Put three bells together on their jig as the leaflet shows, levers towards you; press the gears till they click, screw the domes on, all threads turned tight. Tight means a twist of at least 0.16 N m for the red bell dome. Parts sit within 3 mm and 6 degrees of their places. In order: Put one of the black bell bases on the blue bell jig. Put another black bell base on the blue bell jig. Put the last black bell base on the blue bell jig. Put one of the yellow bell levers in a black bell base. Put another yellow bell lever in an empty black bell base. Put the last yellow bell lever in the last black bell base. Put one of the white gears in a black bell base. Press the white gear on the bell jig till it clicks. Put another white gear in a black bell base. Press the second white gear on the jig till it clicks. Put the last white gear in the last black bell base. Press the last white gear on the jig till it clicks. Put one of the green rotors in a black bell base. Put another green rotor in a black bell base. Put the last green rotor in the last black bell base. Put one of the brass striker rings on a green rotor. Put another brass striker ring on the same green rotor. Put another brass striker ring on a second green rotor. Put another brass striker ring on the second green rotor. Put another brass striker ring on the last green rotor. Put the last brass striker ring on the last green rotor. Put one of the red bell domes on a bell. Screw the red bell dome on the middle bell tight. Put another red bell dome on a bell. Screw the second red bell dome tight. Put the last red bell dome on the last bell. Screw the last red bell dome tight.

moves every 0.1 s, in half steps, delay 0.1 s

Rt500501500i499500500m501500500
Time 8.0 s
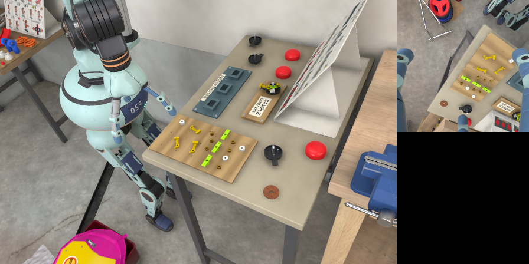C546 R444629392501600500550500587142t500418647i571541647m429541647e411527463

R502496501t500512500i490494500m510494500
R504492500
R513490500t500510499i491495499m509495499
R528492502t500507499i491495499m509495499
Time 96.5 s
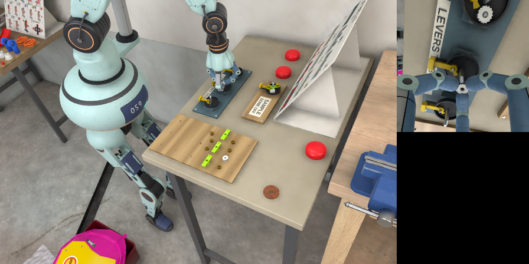C546 R494680474501600501571500429012t500485631i512506631m488507632e449542476

R500512500
R500510500
R500508500
R500506500
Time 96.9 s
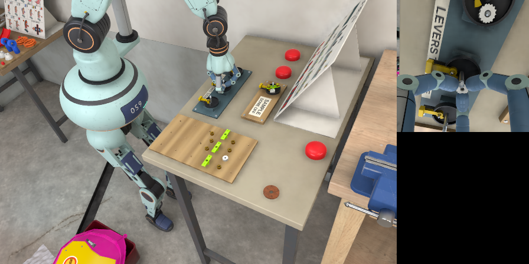C546 R494682474501600501571500429012t500485631i512506631m488507632e450543476

hold
hold
hold
Rt500501499i499499499m502499499
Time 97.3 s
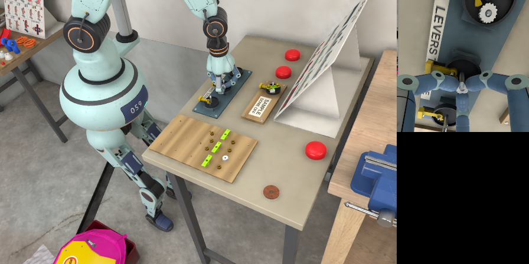C546 R494682474501600501571500429012t500485631i512506631m488507632e451543476

Rt500500499i499500500m501500500
R502500501t500498500i502501500m498501500
Rt500498500
R500500500
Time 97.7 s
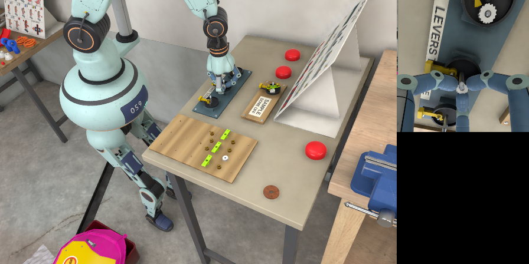C546 R495682474501600501571500429016t500483631i514507632m486507632e451544476

hold
R500498500i501501500m498501500
R500494500t500499501i501502501m498501501
R500492500i501502501
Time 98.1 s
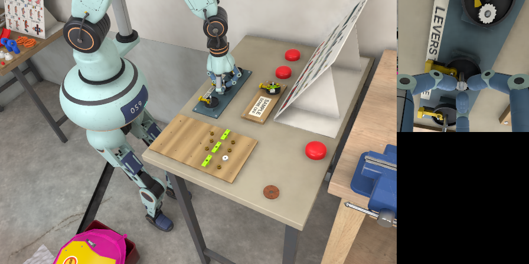C546 R495681474501600501571500429019t500482632i515508632m485508632e450543476

R500492500m499501501
R500492500
hold
R500500500i501500500
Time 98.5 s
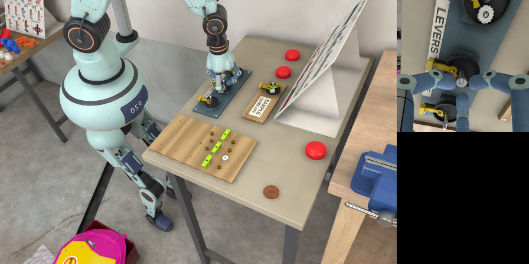C546 R494680474501600501571500429020t500482632i515509632m484509633e449542476

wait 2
Rt500505500i496498500m505498500
hold
Ri496498500m505497500
Rt500501500i498499499m502498499
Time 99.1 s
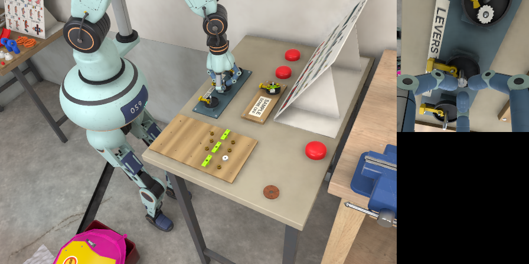C546 R495680474501600501571500429012t500486632i512507632m488507633e449542476

Rt500504497i493496495m507496495
Rt500501499i497499498m503498498
Rt500504498i494497497m507496496
Rt500500501i501500501m500500501
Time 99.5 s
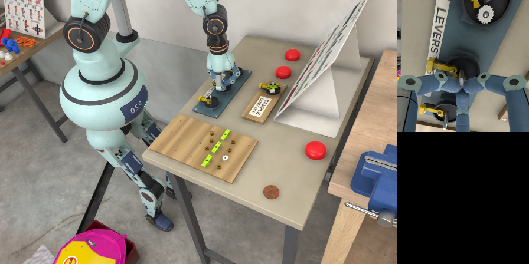C546 R495680474501600501571500429004t500488631i508505630m493504630e449542476

Rt500503499i497498499m503498498
R500502500t500499502i502502503m496503503
R500504500
R500506500
R500508500
